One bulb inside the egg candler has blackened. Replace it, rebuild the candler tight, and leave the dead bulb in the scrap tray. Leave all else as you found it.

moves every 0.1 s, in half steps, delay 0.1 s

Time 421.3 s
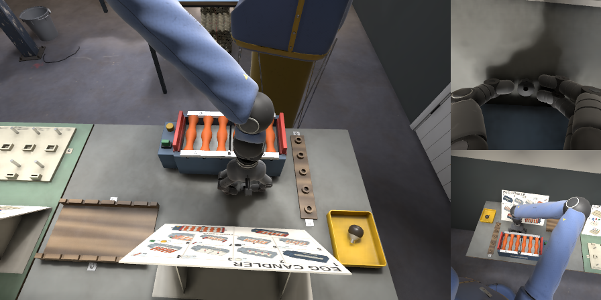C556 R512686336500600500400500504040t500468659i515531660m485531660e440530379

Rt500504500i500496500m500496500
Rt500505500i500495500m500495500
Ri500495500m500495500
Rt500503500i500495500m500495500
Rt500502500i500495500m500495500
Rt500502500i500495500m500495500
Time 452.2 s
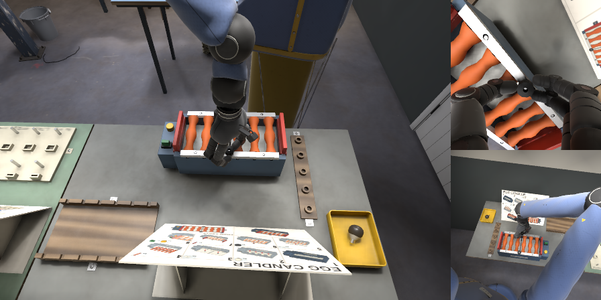C556 R500655351500600500431500428023t500473659i515518660m485518660e434495399

R503498503t500499500i500495500m500500499
Ri500495500m500501500
Rt500503500i500500499m500499500
Rt500508498i500497498m500494498
Rt500512495i500493496m500491496
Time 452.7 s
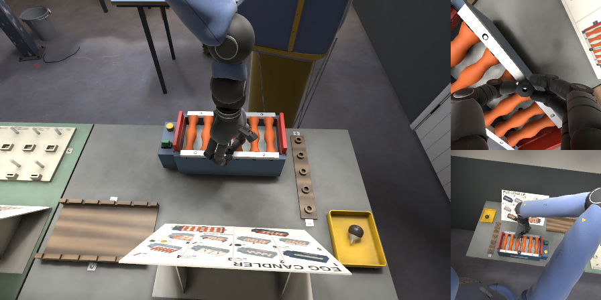C556 R500655352500600500431500428018t500475659i515515660m485517660e434495399

hold
R503498500500506500500t500509496i500492496m500491496
R503496500500540500500i500492497e459544498
R503496500500576500500
R501498502500592500500t500510495i500492496m500490496
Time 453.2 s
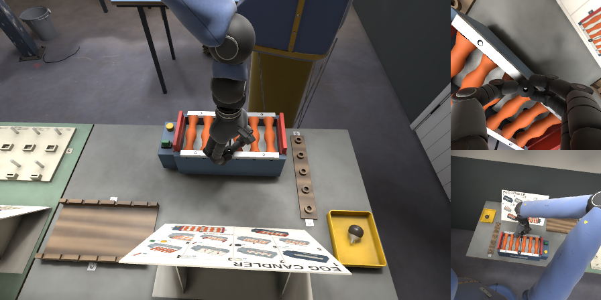C556 R500655352500600500409500459016t500476659i515514660m485516660e428502399

R504498502498596501500t500512494i500491495m500490495
R506498500500596500500t500513494i500490495m500490495
R506496500500594500500m500489495e482526497
R504496502500594500500
R506498500500594500500
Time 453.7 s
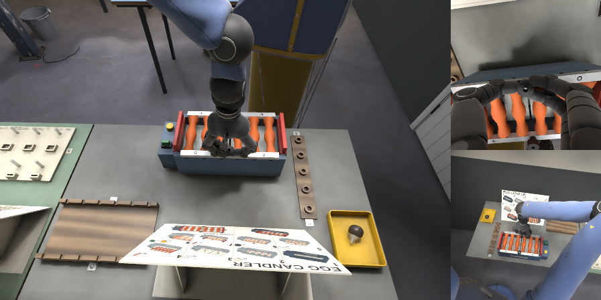C556 R500655352500600500408500539016t500477659i515514660m485516660e422509399

R506498500500594500500e487526498
R506496500500592500500
R506496500500592500500
R504498499501592502500e489524496
R504498499501592502500
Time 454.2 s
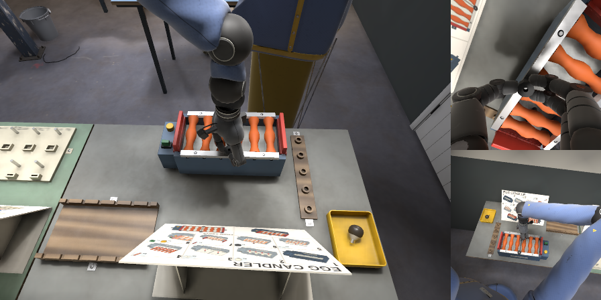C556 R500655352500600501482500598016t500477659i515514660m485516661e418515399

R504496499498594501500
R504496499498594501500e486524499
R504498499500594500500
R506496498500592500500e490522498
R506496498500590500500
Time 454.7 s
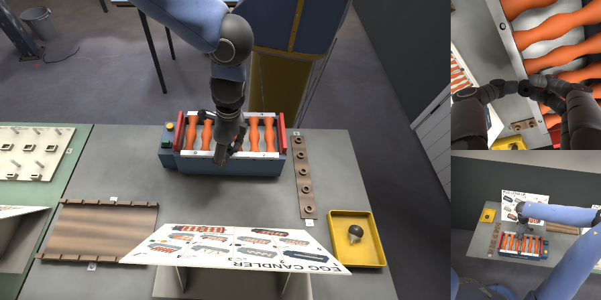C556 R500655352500600500565500576016t500477659i515514660m485516661e415522398

R506496498500588500500e496516498
R503496497500586500500e503498500
R503496497500590503500
R503496497501592502500
R503496497500592500500e487522500
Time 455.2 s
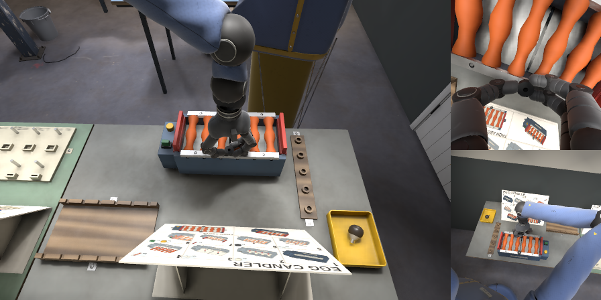C556 R500655352500600500600500509016t500477659i515514660m485516661e414525398

R503496497500594500500
R503496497500594500500e490522501
R503496497498592501500
R503496497498592501500e492520499
R503496497500594500500
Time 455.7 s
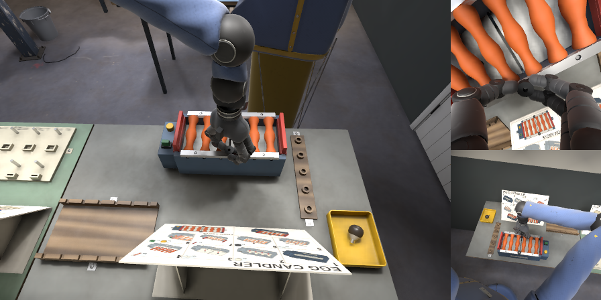C556 R500655352500600500562500422016t500477659i515514660m485516661e412530398

R502496499500594500500e489520502
R502496499500592500500
R502496499500584500500e493518501
R502496499500550500500
R503496500
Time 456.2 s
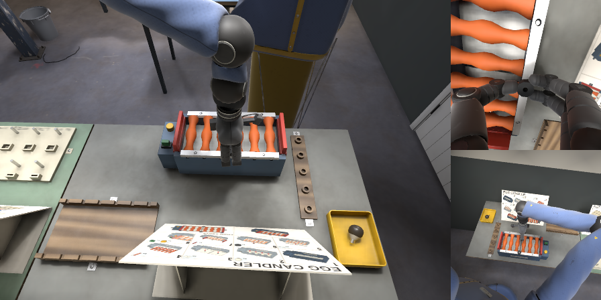C556 R500655352500600500500500400016t500477659i515514660m485516661e410534398

hold
hold
Rt500508496i500494496m500493496e501492502
R503496500500498500500t500502499i500498499m500498499e503482503
R503496500500496500500t500499500i500501500m500501500e507476502
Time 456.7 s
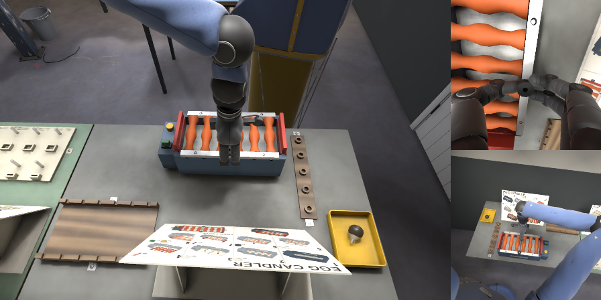C556 R500655352500600500501500400017t500476659i515514660m485516661e411532398

R501496502500494500500t500498500i500502500m500502500e505478503
R503496500500486500500t500497500i500503500m500503500e504486502
R501498502500474500500t500497500i500505500m500505500
R501498502500446500500t500491500i500513499m500513499
R503498500500418500500t500495499i500511499m500510499e504488502
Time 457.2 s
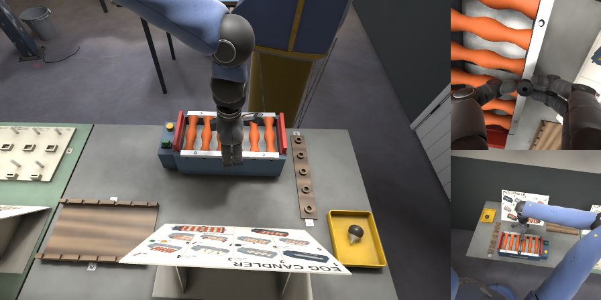C556 R500655352500600500534500406034t500468659i515524660m485526660e412528398

R504498502500408500500t500500499m500506499
R504496502500406500500i500502500m500501500e510478502
R501496502501408502500
R501496502500410500500e498502501
R501498502500410500500
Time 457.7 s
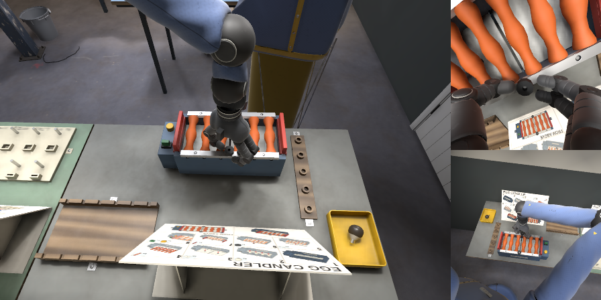C556 R501655351500600500591500459036t500470658i515528660m485529660e415523398

R501500502500408500500
R504498502500406500500e508482501
R504496502500406500500
R504496502500406500500e511480501
R501498502500406500500
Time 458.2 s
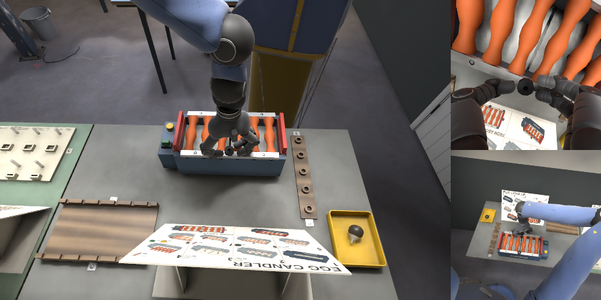C556 R501655352500600500584500554036t500470658i515528660m485528660e417518398

R503496500500406500500
R501498502500404500500e511480501
R501498502500404500500
R501496502500406500500e514478501
R504498502500406500500
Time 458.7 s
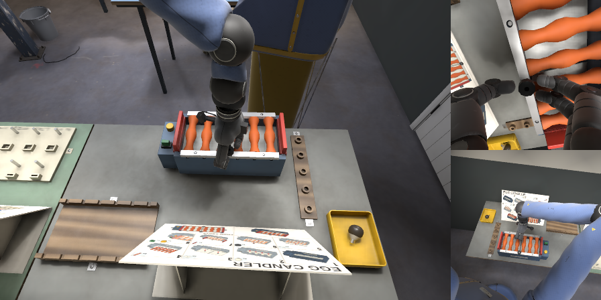C556 R500655352500600500509500600036t500470658i515528660m485528660e421512399

R504498502498404501500
R503498500500404500500e513480502
R501496502500406500500
R501496502500406500500e515476503
R501496502500406500500
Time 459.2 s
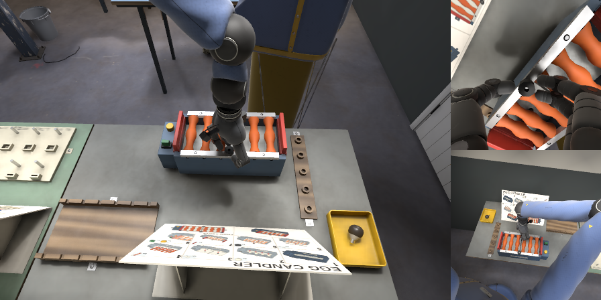C556 R500655351500600500426500567036t500470658i515528660m485528660e426505399

R504498502500406500500e514480501
R501498502500404500500
R501498502500404500500e517480501
R504498502500406500500
R503496500500406500500e520478501
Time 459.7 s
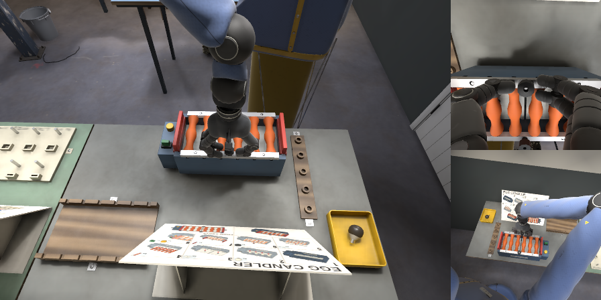C556 R501655352500600500402500482036t500470658i515528660m485528660e431499399

R503496500502404499500
R501498502500406500500e521480500
R501498502500424500500
R501498502500462500500
R503498500500490500500
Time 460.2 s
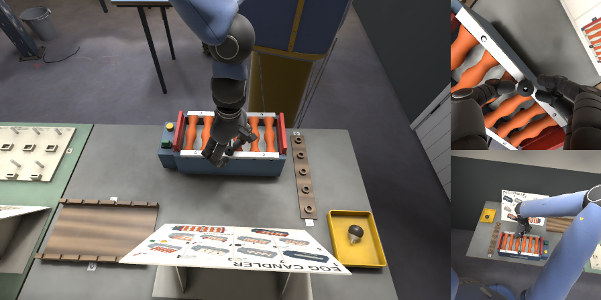C556 R500655352500600500431500428036t500470658i515528660m485528660e436493399

hold
hold
Rt500505500i500495500m500495500
hold
Rt500504500i500495500m500495500
Rt500503500i500495500m500495500
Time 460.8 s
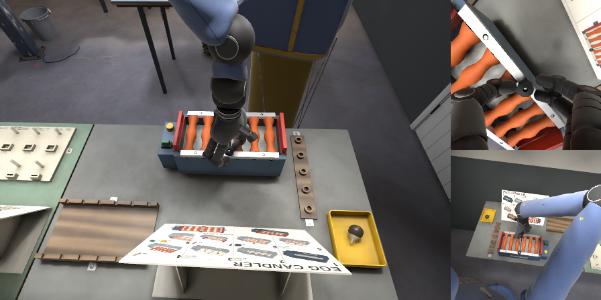C556 R500655351500600500431500428027t500474658i515523660m485524660e437493399

Rt500497500i500495500m500495500
Rt500497500i500495500m500495500
Ri500495500m500495500
Ri500495500m500495500
Ri500495500m500500499
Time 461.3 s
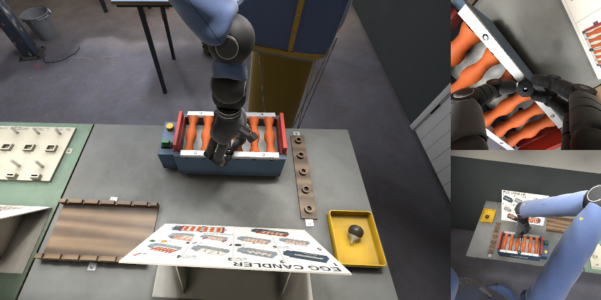C556 R500655351500600500431500428023t500472659i515517660m485518660e436493399

Ri500495500m500501500
Rt500504499i500500499m500498499
Rt500508498i500497498m500495498
Rt500511496i500494496m500491496
Ri500493496
R503498503500520500500t500509497i500493497m500491497e472528498
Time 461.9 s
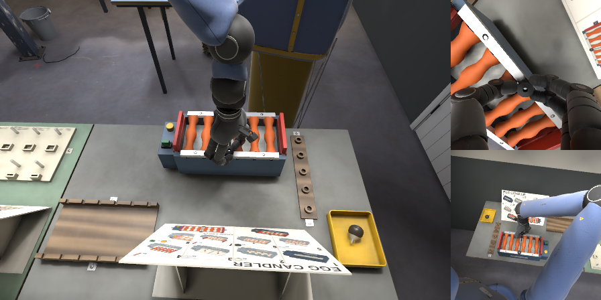C556 R500655351500600500431500428017t500476658i515514659m485517660e437493399

R503496503500558500500i500493497e451552498
R501496502500588500500t500509496i500491497m500490496
R501498502498598501500t500511495i500490496m500489495
R504498502498596501500t500512494i500490495m500488494e480528496
R504498502500594500500
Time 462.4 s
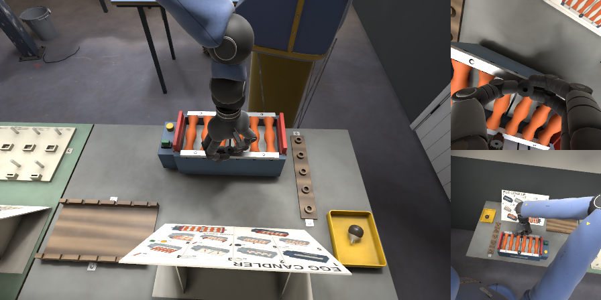C556 R500655352500600500401500486016t500477658i515514660m485516660e427503399

R504498502500594500500
R504498502500594500500e482528497
R506498500500594500500
R506496500498594501500
R506496500498592501500e483526499
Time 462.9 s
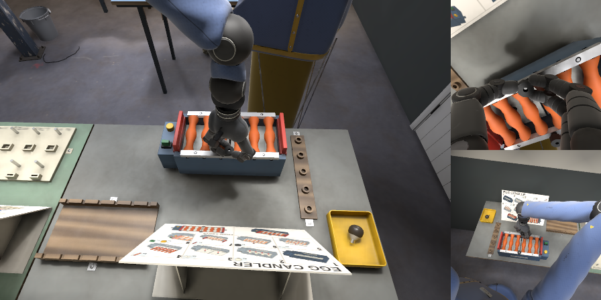C556 R500655352500600500435500576016t500477658i515514660m485516660e421510399

R506496500500592500500
R506496500500592500500e486524499
R506496500500592500500
R506496498500594500500e487524498
R506496498500594500500
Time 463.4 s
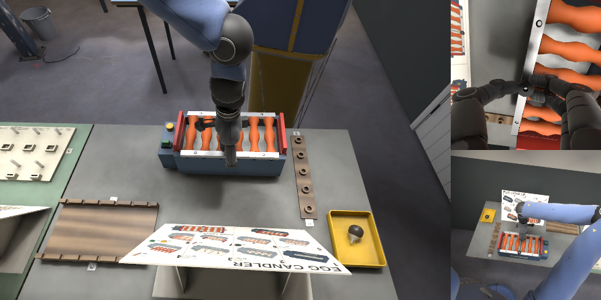C556 R500655352500600500518500598016t500477658i515514660m485516660e418516399

R506496498498592501500e492524497
R506496498498592501500
R506496498500594500500e490522498
R505496496500594500500
R505496496500590500500
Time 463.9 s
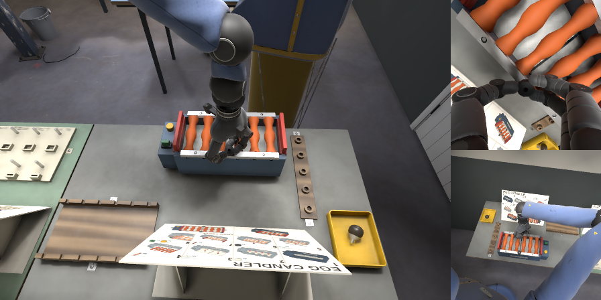C556 R500655352500600500583500555016t500477658i515514660m485516660e415522398

R505496496500586500500e500504500
R503496497500586500500e503498500
R503496497501590502500
R503496497500594500500e492520499
R503496497500594500500
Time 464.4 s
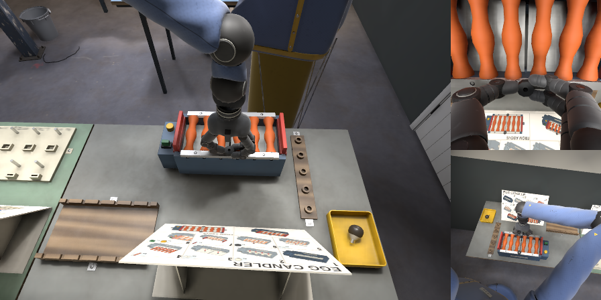C556 R500655352500600500594500465016t500477658i515513660m485516660e413525398

R503496497500594500500
R503496497500594500500e490520501
R503496497500596500500
R502496499500596500500
R500496497498596501500i500493496e490522501
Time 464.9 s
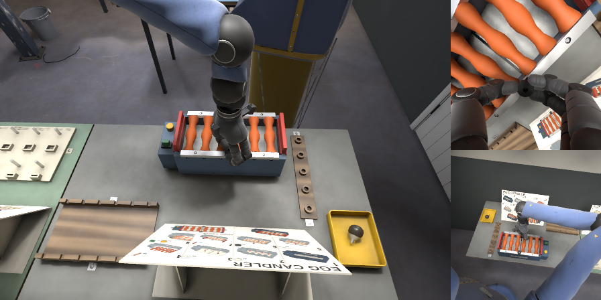C556 R501655352500600500532500405015t500477658i515510659m485518661e411531398

R497496497501572502500i500497497m500485493
R495496497500534500500
Ri500501499m500483492
hold
Rt500511494
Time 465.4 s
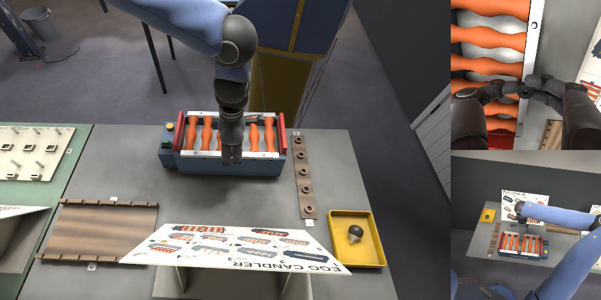C556 R502656352500600499502499400014t500477658i515507658m485520661e411533397

Rt500505498i500501500m500492497
R493494498t500499500m500499500
Rt500498500i500502500m500501500
Rt500497500i500504500m500502500
Rt500497499i500505499m500503499
Rt500493500i500516500m500508499
Rt500488503i500527500m500517502
